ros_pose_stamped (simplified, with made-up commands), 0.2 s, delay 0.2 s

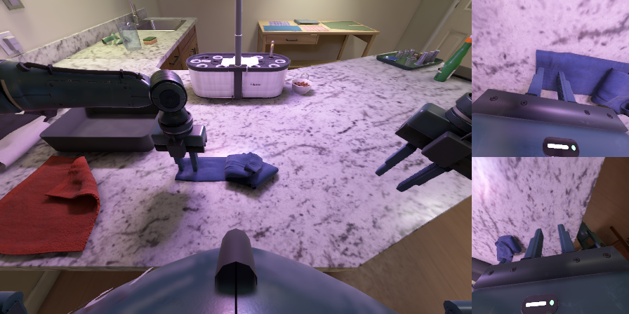R 315 -291 1023, 7 18 -98, -75 -64 -17, 30. L 429 127 924, 0 1 -100, -4 -100 -1, 26. Base. Head 0 46. Camera 109 0 1286, 70 0 -72, 0 -100 0
right_pose: {position: {x: 0.3150, y: -0.2911, z: 1.0234}, orientation: {x: -0.905, y: 0.415, z: 0.005, w: 0.097}}
right_gripper: {position: 0.0301}
left_pose: {position: {x: 0.4286, y: 0.1270, z: 0.9243}, orientation: {x: -1.000, y: 0.022, z: 0.001, w: 0.003}}
left_gripper: {position: 0.0263}
base: {forward: 0.0000, left: 0.0000, turn_left: 0.000}
head: {pan: 0.001, tilt: 0.798}

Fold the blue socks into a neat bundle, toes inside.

right_pose: {position: {x: 0.3157, y: -0.2910, z: 1.0233}, orientation: {x: -0.905, y: 0.414, z: 0.006, w: 0.097}}
left_pose: {position: {x: 0.4277, y: 0.1275, z: 0.9203}, orientation: {x: -1.000, y: 0.023, z: 0.004, w: 0.007}}
left_gripper: {position: 0.0085}
base: {forward: 0.0000, left: 0.0001, turn_left: 0.000}
